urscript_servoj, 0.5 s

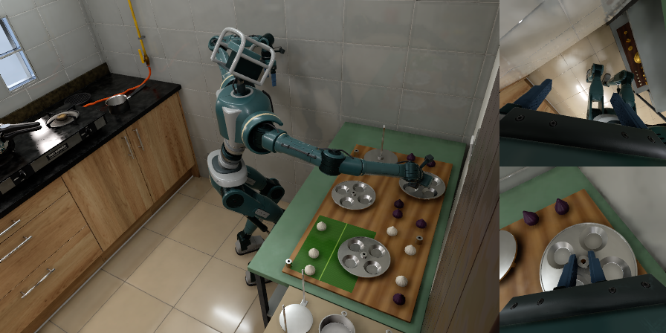R joints 84 57 -103 45 -38 47 -64, 638 -497 41, 62 34 -71, 48 -88 0, 21. L joints 13 116 21 132 132 -96 47, 251 299 267, 0 0 -100, 0 -100 0, 110. Torso joints 293. Base. Camera -265 -1489 1143, 15 78 -61, 95 -27 -12
servoj([1.4608, 1.0003, -1.7967, 0.7799, -0.6684, 0.8119, -1.1110]) # right
rq_move(206) # right
servoj([0.2308, 2.0245, 0.3653, 2.3114, 2.3098, -1.6710, 0.8128]) # left
rq_move(0) # left
set_torso([0.293])
set_base([0.000, 0.000, 0.0000])

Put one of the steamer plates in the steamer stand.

servoj([1.6062, 1.0755, -1.8464, 0.9291, -0.7843, 0.8093, -0.9414]) # right
rq_move(255) # right
servoj([0.2325, 2.0234, 0.3647, 2.3122, 2.3096, -1.6718, 0.8134]) # left
set_base([0.000, 0.000, -0.0001])
